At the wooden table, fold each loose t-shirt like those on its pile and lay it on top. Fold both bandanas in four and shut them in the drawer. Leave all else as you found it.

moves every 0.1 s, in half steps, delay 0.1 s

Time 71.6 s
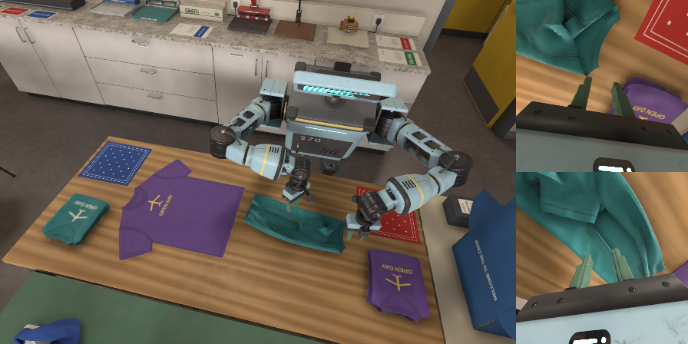C548 R549751419498600491422493437037e478684443 L603749384501600502600499493037e672675410

R553512491497528497500 L491512498504506501500
R557512490497530497500e553506472 L489514498504506499500
R561512491497530497500e558506473 L487516499504506499500
R561512491497532497500e558510475 L489516496504508499500
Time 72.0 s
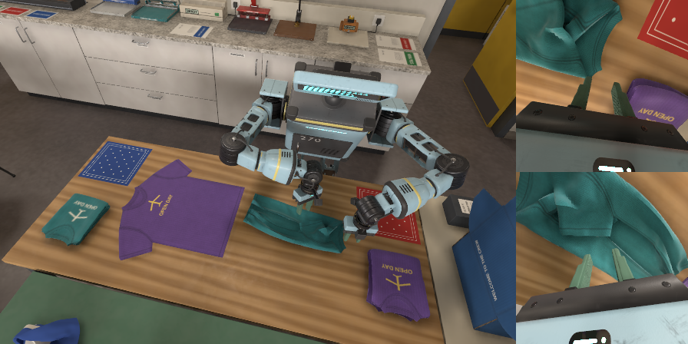C548 R562753417498599490410494456037e490686437 L601752383501600505599500489037e669677408

R563514491497532497500e560514477 L489516498504508499500
R563514491497532497500e561516479 L489516498504508501500
R563512491497532495500e560514483 L489514496502508502500
R564512492497532495500 L489514498504506499500
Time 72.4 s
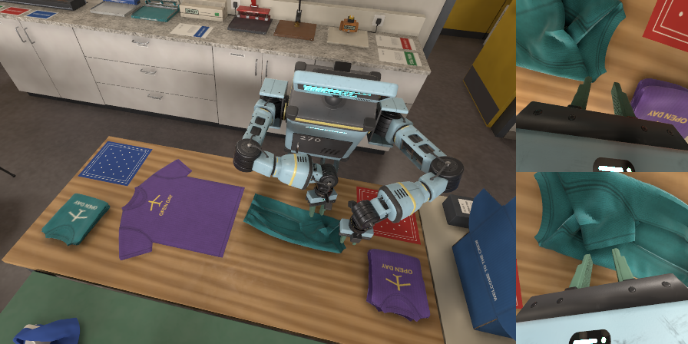C548 R576756415498599488402496480037e503690432 L598755383501600508598500483037e666680407

R561512491497532497500 L487514499504506499500
R558512492497530497500 L489516498504506499500
R556510492497528497500 L489514498502506500500
R552510493497526497500 L489512498502506502500
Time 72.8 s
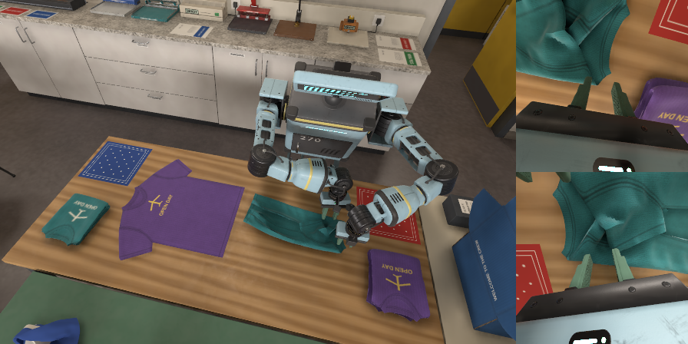C548 R589759413497599487400498504037e516693431 L596758382502599511598500478037e662683406

R545510492499524496500 L491512498504506501500
R541508493499522496500e543504499 L493510497502506500500
R538506494497518497500 L494508499502504500500
R530506496498514498500 L494506499502504500500
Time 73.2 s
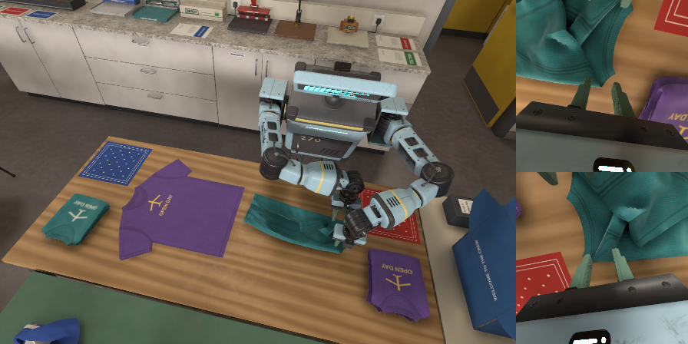C548 R599761412497599487402500522037e526695430 L594761382503599513596501473037e660685405

R518504498500510498500
hold
hold
hold
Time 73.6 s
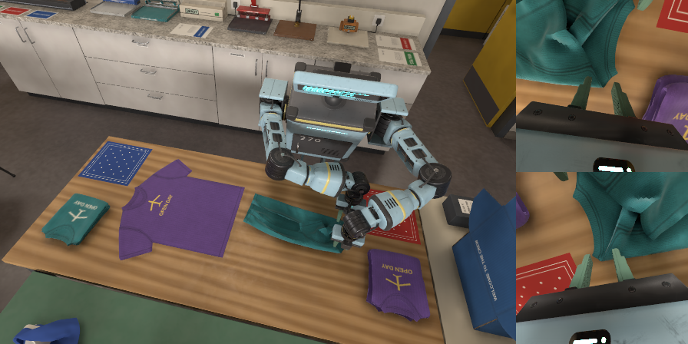C548 R602762411497599487404501528037e528696431 L593762382503599514596501472037e659685405

R500508500 L500510500
R498518500 L498518500
R498524502 L498524500e494506499
R498526502 L498526500
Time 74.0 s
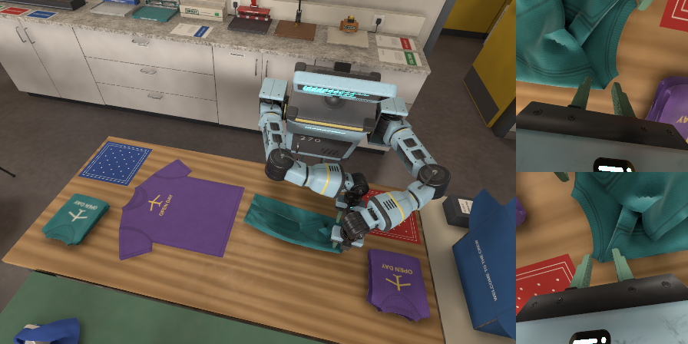C548 R602765412497599487404501528037e528697431 L593765382503599514596501472037e658686405

R498524502 L498524500
R500520502 L498520500
R500512500 L498512500
hold
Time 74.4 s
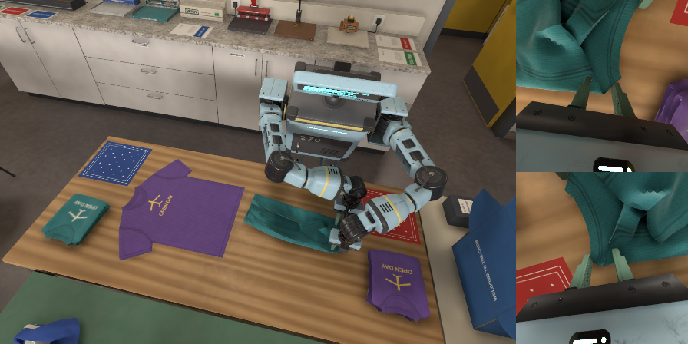C548 R602768412497599486404501528037e528699431 L593769382503599513596501472036e657689405

hold
R500506500500500500500
R500506500500500500490 L500502500500500500464
R500506500500500500490
R500506500500500500490
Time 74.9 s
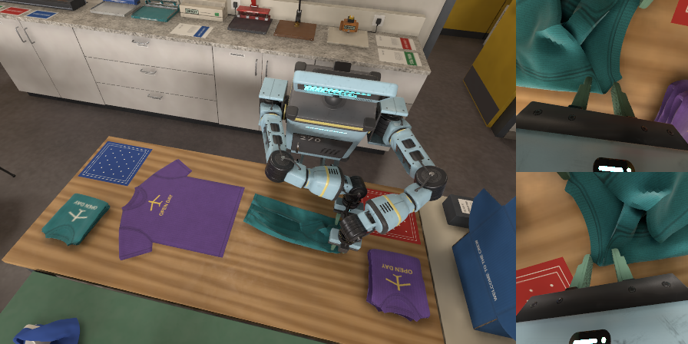C548 R602769412497599486404500527027e529699431 L592769382503599513596501472021e657689405

R500504500500500500490 L502504500
R500504500500500498490
R502506500500500498492
R502506500500500500492
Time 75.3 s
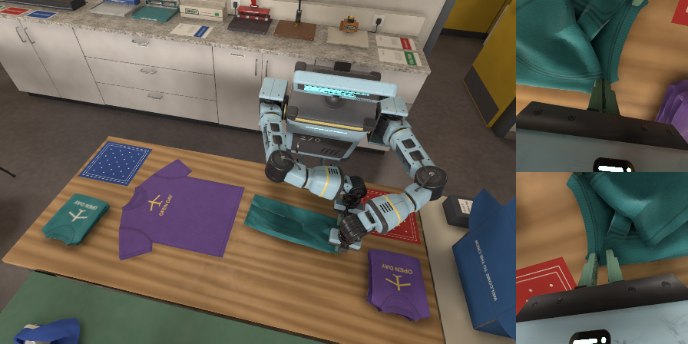C548 R602769412497599486404501527009e529699431 L593769382503599513596501472003e657689405

R500506500500500500495
hold
hold
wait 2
R498492500502500498490 L500490500
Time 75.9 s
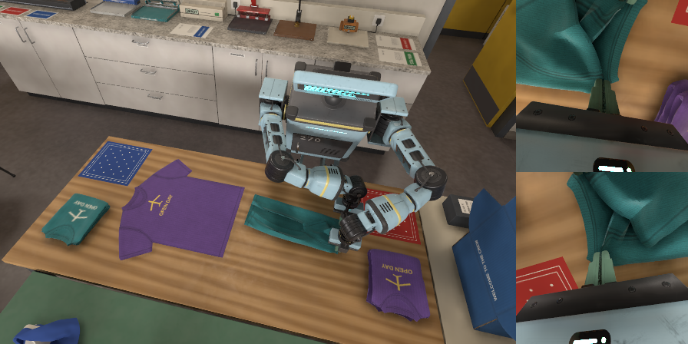C548 R602769412497599486404501527003e529699431 L593769382503599513596501472003e657689405

R498478500 L500478500502500498500
R496466501500500498500 L498464500499500496500
R495460503499500496500 L495458503499500496500
R493454504499500496500e481472498 L493452504499500496500e489468498
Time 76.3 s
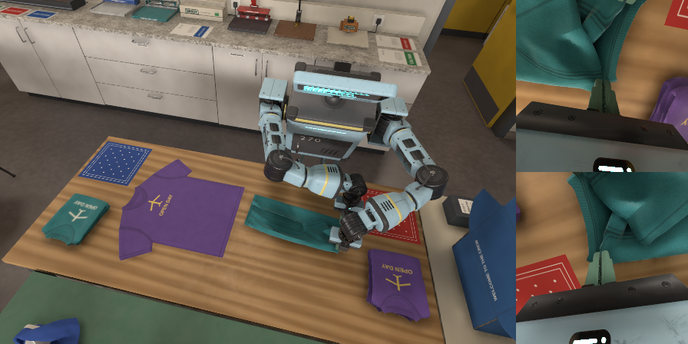C548 R601763412499599486404503527002e526697431 L592763382505599513596499472003e657685405

R490450502499500496500e481468498 L491450504499500494500
R485450505499500494500e471472498 L483450506499500494500
R479450509498502492500 L477452509499502494500
R473452510498502492500 L472452512498502492500
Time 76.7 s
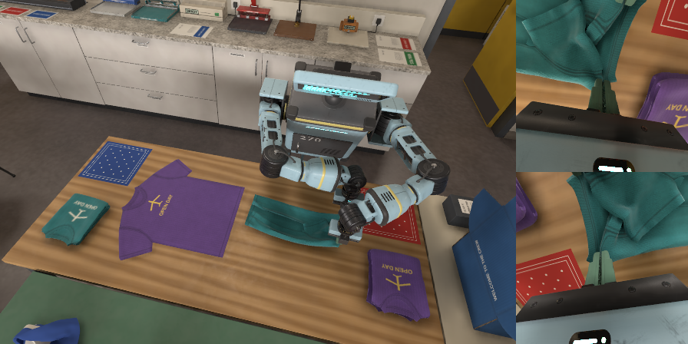C548 R598752413503599485404507528002e519690430 L589752383508599512596495472003e653678405

R470454511500502492500 L466452513498502492500
R468460511500502492500 L466462513500502492500
R468464511498502492500 L466464511500502492500
R470468513499502494500 L468468511498502492500e460478504
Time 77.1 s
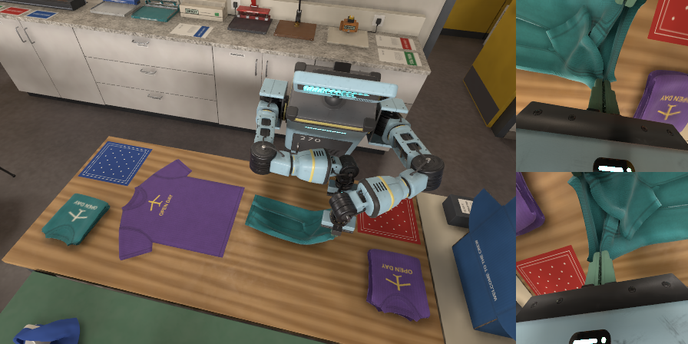C548 R591742416509598484405513529002e509687431 L582743386515598512595489471003e644674406

R472470512499502494500e479490507 L472472512499502494500e462478506
R477474509499502494500e463490508 L475476509499502496500
R481482506501500494500e467492507 L481482508499502496500
R488488503 L489486504
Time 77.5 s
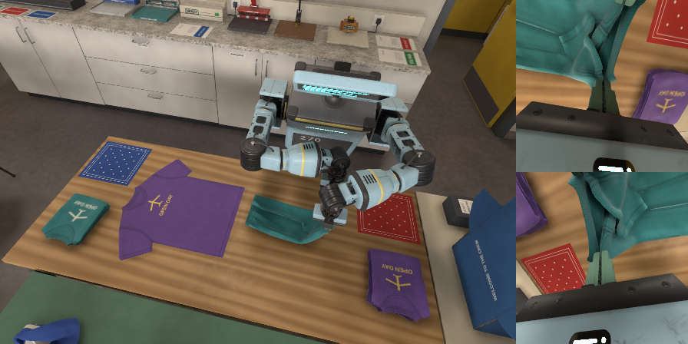C548 R586736418513598482406518530002e501684433 L576737388519598510594485469003e637670407

hold
hold
hold
R500500500
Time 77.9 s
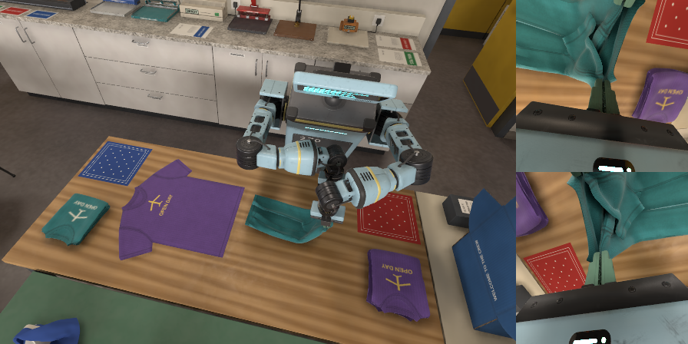C548 R585735418514598483406519530002e500684433 L575735389519598510594485469003e637670407

hold
hold
B500498500
B499494500
B499489500
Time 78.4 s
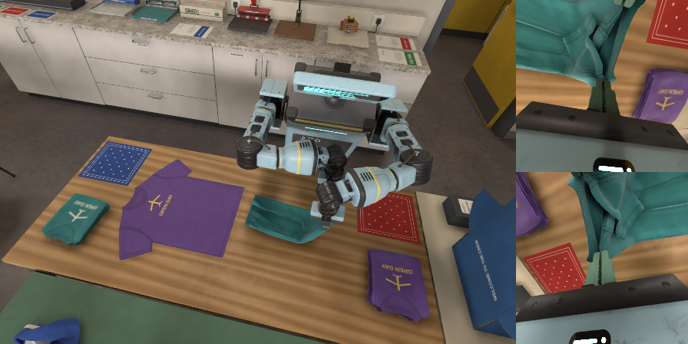C548 R584735418514598483406518530002e499684434 L574735389519598510594485469003e636670407

L496500501500500498500 B499483500
B498478499
B497475499
B497471499
